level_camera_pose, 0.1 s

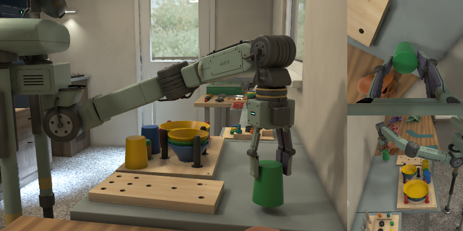R 203 252 758, 0 100 0, 95 0 31, 58. Base. Camera 351, 0 18 98, 100 1 0
R551563439500600500595500531058 B500500500

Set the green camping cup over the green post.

R547552443500600500595500530055
